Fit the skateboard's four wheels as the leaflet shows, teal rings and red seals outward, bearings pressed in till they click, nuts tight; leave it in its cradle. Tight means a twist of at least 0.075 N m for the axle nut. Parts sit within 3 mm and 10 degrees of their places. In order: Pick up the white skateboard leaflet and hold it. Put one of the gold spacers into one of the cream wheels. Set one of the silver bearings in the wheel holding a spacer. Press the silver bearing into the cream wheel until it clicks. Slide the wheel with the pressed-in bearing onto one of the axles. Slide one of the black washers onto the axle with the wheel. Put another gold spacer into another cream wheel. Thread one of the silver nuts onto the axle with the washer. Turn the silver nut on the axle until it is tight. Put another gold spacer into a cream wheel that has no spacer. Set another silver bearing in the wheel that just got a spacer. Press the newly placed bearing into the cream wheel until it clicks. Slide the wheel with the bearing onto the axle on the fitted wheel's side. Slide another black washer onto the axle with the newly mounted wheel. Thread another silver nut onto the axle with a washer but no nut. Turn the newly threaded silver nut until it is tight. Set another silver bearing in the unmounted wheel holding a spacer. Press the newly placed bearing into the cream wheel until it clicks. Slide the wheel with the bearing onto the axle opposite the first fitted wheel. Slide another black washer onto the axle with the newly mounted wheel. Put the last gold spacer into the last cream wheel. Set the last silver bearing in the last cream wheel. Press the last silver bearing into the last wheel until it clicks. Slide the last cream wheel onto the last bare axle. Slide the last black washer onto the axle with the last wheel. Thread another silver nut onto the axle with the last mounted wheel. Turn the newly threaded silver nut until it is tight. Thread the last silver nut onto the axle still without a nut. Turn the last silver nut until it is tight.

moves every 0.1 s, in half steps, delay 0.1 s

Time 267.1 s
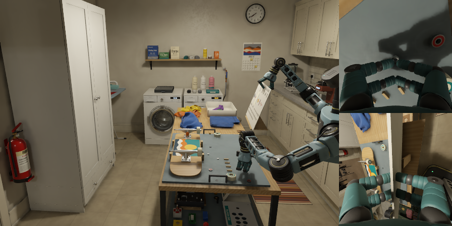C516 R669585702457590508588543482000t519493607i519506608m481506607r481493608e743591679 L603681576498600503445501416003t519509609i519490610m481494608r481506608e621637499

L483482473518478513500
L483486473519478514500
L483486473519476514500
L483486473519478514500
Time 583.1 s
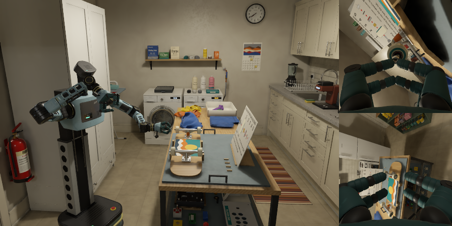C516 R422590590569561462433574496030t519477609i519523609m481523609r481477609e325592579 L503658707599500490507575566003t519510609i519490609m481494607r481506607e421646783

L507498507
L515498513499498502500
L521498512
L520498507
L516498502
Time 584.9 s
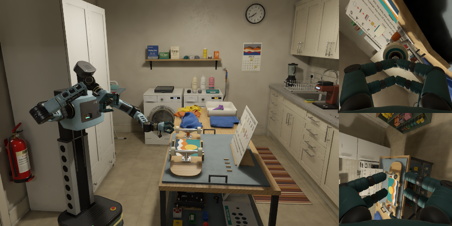C516 R422590590569561462433574496030t519477609i519523609m481523609r481477609e325592579 L510658708600501490506571570003t519509609i519490609m481494607r481505607e423645782

L500492483620500488500e525476489
L501494478634500488500
L501498478640500487500
L499502477643500487500
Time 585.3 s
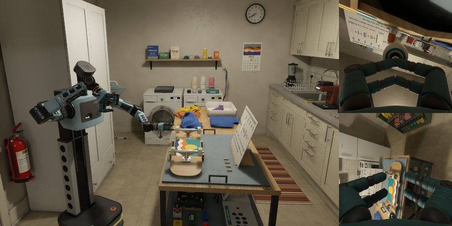C516 R422590590569561462433574496030t519477609i519523609m481523609r481477609e325592579 L509656706600500490509523597003t519509609i519490609m481494607r481505607e425642781

L501508478643500487500
L500512480643500487500
L500516483643500487500e522480479
L502518487643502487500
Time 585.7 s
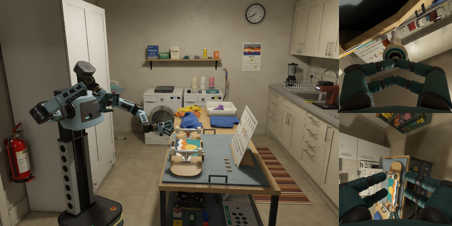C516 R422590590569561462433574496030t519477609i519523609m481523609r481477609e325592579 L509657702600500491508438578003t519509609i519490609m481494607r481505607e430639777

L501520491644502488500
L501522496644500488500
L503524500643500487500
L502522504643500487500
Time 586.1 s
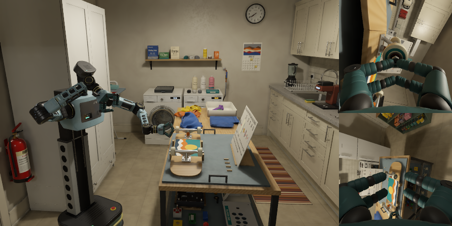C516 R422590590569561462433574496030t519477609i519523609m481523609r481477609e325592579 L509660700600501490502402519003t519509609i519490609m481494607r481505607e432637775

L503522510643502487500
L501518513643502487500e512474497
L498516516637502488500e511472498
L498510513597500491500
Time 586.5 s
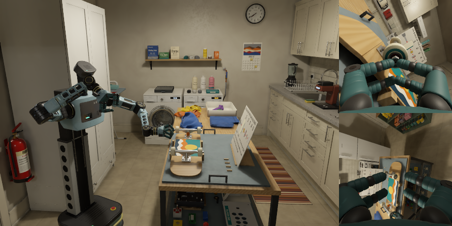C516 R422590590569561462433574496030t519477609i519523609m481523609r481477609e325592579 L509664701599500490494424435003t519509609i519490609m481494607r481505607e434633774

L497504510555500495500
L496500505
hold
hold
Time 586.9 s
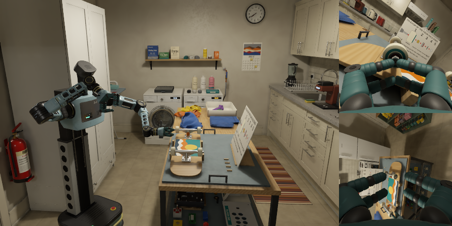C516 R422590590569561462433574496030t519477609i519523609m481523609r481477609e325591578 L509665702599500490491450414003t519509609i519490609m481494607r481505607e435631774

hold
L499498502t500496497i500506496m500504497r500496497
L502498501496500499500t500499500i500500499m500501500r500501500
L503498500487500501500t500502500i500498500m500498500r500502500
L502496497472500502500t500505500i500495500m500496500r500504500
L500492493434500506500t500509500i500491500m500491500r500509500
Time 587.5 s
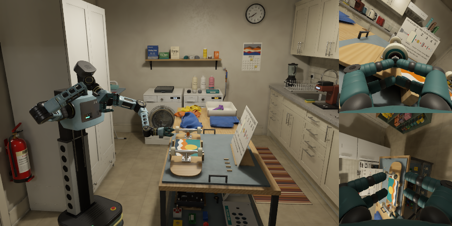C516 R422590590569561462433574496030t519477609i519523609m481523609r481477609e325591579 L509665702599500490492447416004t519510609i519489609m481493608r481507608e435632774

L500486490394500510500t500509500i500491500m500491501r500509501
L497480490366500512500t500504500i500496500
L496476492353500512500m500496501r500504501
L498476496350500513500e489520505
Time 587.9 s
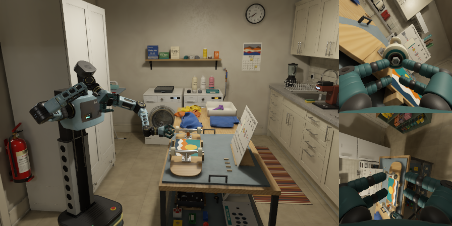C516 R423590590569561462433574496030t519477609i519523609m481523609r481477609e325591579 L510663700599500490496409458021t519518609i519481609m481485608r481516608e433635774

L497476500350500513500e490516507
L498476506350500513500
L500476510349500514500
L499480514349500514500
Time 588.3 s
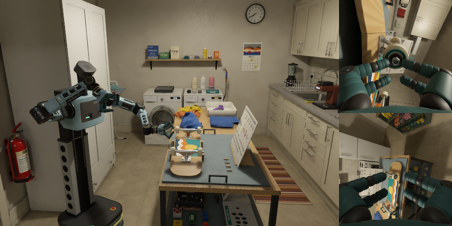C516 R422590590569561462433574496030t519477609i519523609m481523609r481477609e325592579 L509660700599500490503405530020t519518609i519482609m481484609r481517609e432637775

L499482519349500514500
L499488522350500513500
L500490524350498513500e481516516
L501496526350498513500
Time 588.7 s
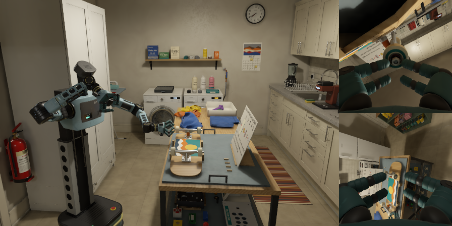C516 R422590590569561462433574496030t519477609i519523609m481523609r481477609e325592579 L510657703599501490510461592020t519518609i519482609m481483609r481517609e428640778

L501502526350500513500
L501508523350500513500
L499512522350500513500
L500514517350500513500e473532503
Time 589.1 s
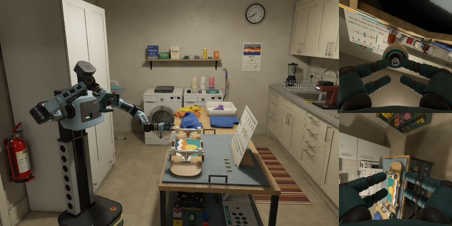C516 R422590590569561462433574496030t519477609i519523609m481523609r481477609e325592579 L510657707600500490509544590020t519518609i519482609m481483609r481517609e424644781

L499518514350500513500e472534497
L499520509350500513500e471538492
L498522506350498513500e466546485
L497524500350498513500e464550479
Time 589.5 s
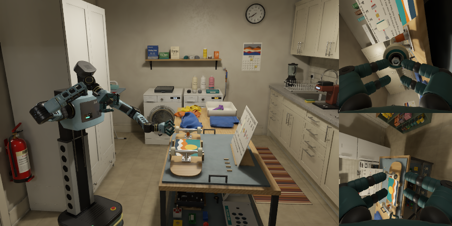C516 R422590590569561462433574496030t519477609i519523609m481523609r481477609e325591579 L511660709599500490501599516020t519518609i519482609m481483609r481517609e418651781

L496522495350500513500e462554470
L495520489350500513500e461554465
L497518488357500513500e461552462
L497512490397500510500e472536470
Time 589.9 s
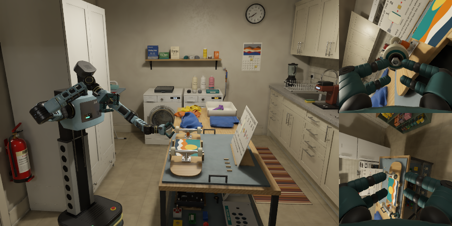C516 R422590590569561462433574496030t519477609i519523609m481523609r481477609e325592579 L510664708599500490493577437020t519518609i519482609m481483609r481517609e412659776

L498506496442498505500
hold
hold
L497498500
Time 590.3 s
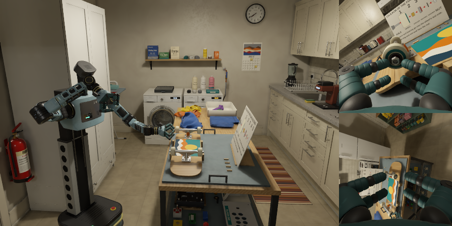C516 R422590590569561462433574496030t519477609i519523609m481523609r481477609e325592579 L510665707600501490491550414020t519518609i519482609m481483609r481517609e410662774

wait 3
L497498500
hold
hold
Lt500495500i500505500m500504500r500495500
hold
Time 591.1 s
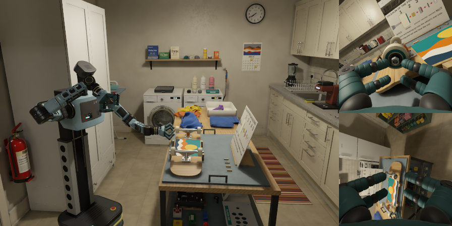C516 R422590590569561462433574496030t519477609i519523609m481523609r481477609e325592579 L510665707600501491492550414019t519518609i519482609m481483609r481517609e410662774

Lt500495500m500505500
Lt500495500i500505500m500505500r500495500
Lt500495500i500505500r500495500
Lt500495500i500505500m500504500r500495500
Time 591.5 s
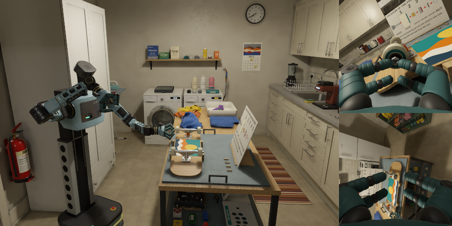C516 R422590590569561462433574496030t519477609i519523609m481523609r481477609e325592579 L510665707600501491492550414006t519510609i519489609m481489609r481510609e410662774

Lt500501500i500499500m500504500r500495500
Lt500502500i500499500m500504500r500495500
L502498501m500504501
Lt500496499i500505498m500503498r500497498
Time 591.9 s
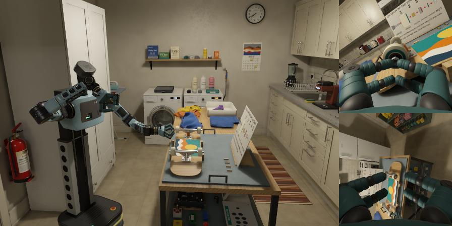C516 R422590590569561462433574496030t519477609i519523609m481523609r481477609e325592579 L510665707600500491492550414006t519511609i519489609m481493609r481506609e410662774

L499496502514500498500t500495498r500498497
L498494506541500495500
L500490510576500493500i500505497m500503497r500497497
L501484513610500491500t500496498i500506497r500496497e535458530
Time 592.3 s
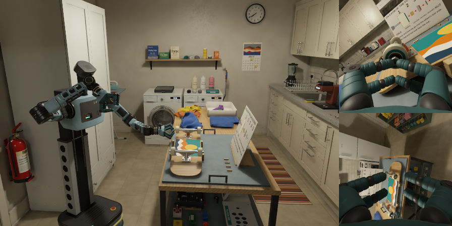C516 R422590590569561462433574496030t519477609i519523609m481523609r481477609e325592579 L510665707600500491493565424003t519509609i519490609m481493608r481506608e411661775

L502480511631500489500i500507496m500504497e541450532
L501476508643500487500t500495497i500507495r500495496e543446529
L501474506645500486500i500508495m500505496
L502474501647500488500
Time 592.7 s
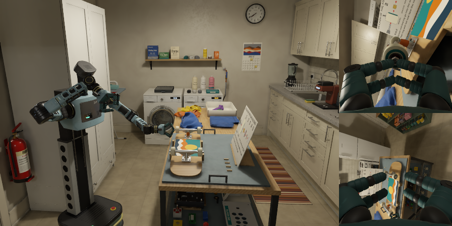C516 R422590590569561462433574496030t519477609i519523609m481523609r481477609e325592579 L510662709600500490499599490003t519509609i519490609m481494608r481505608e417652780

L501474496647500488500t500494496i500509494m500506496r500494496
L500476490647500488500i500510493m500506495r500493495
L501478486647500488500e532462496
L500482483648500486500t500493494i500510492m500507494r500492494e533464492
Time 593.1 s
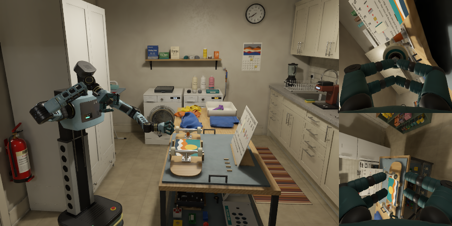C516 R422590590569561462433574496030t519477609i519523609m481523609r481477609e325592579 L510658708599500490506581558003t519509609i519490609m481494608r481505608e421648782

L500486480648500486500e531468488
L499490477647500485500t500492494i500511491m500508494r500492493e529474484
L498494476645500486500
L498500476647500488500
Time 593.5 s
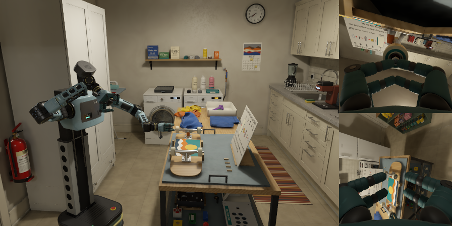C516 R422590590569561462433574496030t519477609i519523609m481523609r481477609e325592579 L510656705600500490510501599003t519510609i519490609m481494607r481505607e427641780

L499504477647500488500
L498508479648500486500
L498512482647500485500
L499516484648500486500e522480479
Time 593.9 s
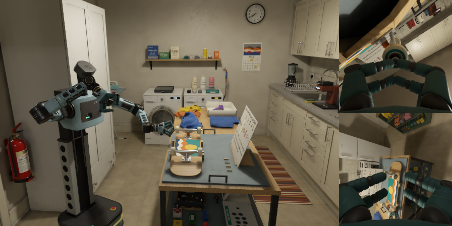C516 R422590590569561462433574496030t519477609i519523609m481523609r481477609e325592579 L509658701600500491507427568003t519509609i519490609m481494607r481505607e430639777

L498520489647500488500
L500522493647500488500
L500522497647502488500
L500522503647502488500
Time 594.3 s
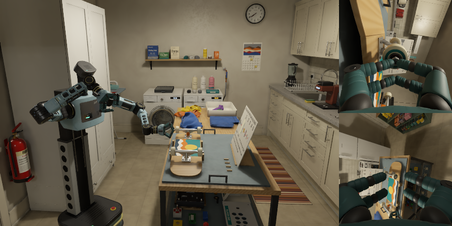C516 R422590590569561462433574496030t519477609i519523609m481523609r481477609e325592579 L509661700600500491500400503003t519509609i519490609m481494607r481505607e432636775

L501520508647500488500
L502518511647500488500e513474492
L501514513623500490500
L501508508579500493500
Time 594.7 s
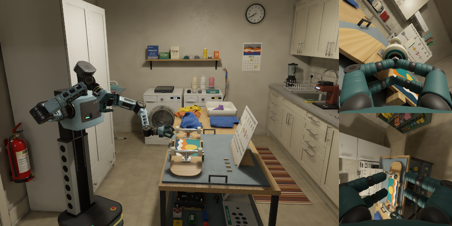C516 R422590590569561462433574496030t519477609i519523609m481523609r481477609e325591579 L509664702600500490493436423003t519509609i519490609m481494607r481505607e435632773

hold
L500502500513500499500
L500500500
hold
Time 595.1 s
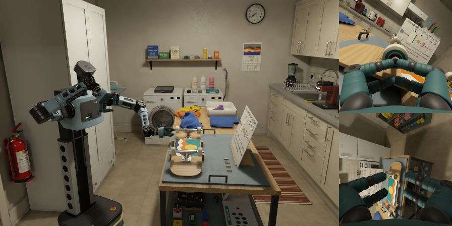C516 R422590590569561462433574496030t519477609i519523609m481523609r481477609e325591579 L510665702600500490492450414003t519509609i519490609m481494607r481505607e435631773

hold
Lt500494497i500509494m500506496r500494496
L501500498496500499500t500498499i500503498m500502499r500498499
L500500497487500501500t500501500i500499500m500499500r500501500
L501498496470500503500t500504500i500497500m500497500r500503500
L499492492435500508500t500506500i500494500m500495499r500505499
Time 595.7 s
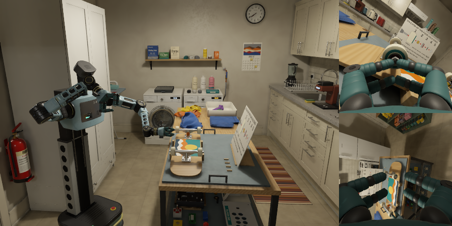C516 R422590590569561462433574496030t519477609i519523609m481523609r481477609e325591579 L510665702600500490492445417005t519510609i519489609m481492608r481506608e435632773

L498486489399500511500t500509500i500490500m500491500r500510500
L497482490371500511500t500505500i500490500m500492501r500509501
L496478492361500511500i500497500r500507501
L498476496359500511500m500497501r500504501e489520505
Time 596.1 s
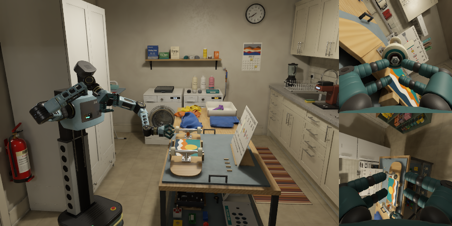C516 R422590590569561462433574496030t519477609i519523609m481523609r481477609e325591579 L510663700600501490497406465021t519517609i519480609m481484608r481515608e433635774

L498476499356500512500i500503500e491516506
L499476504356500512500
L499478509356500512500
L499478514357500513500
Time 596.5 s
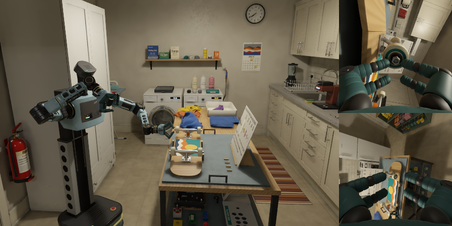C516 R422590590569561462433574496030t519477609i519523609m481523609r481477609e325592579 L510659700600500490505410544019t519517609i519483609m481483609r481517609e431637776

L500482517357500513500
L500486520357500513500
L499490522357500513500e482516514
L500494524356500512500e481516516
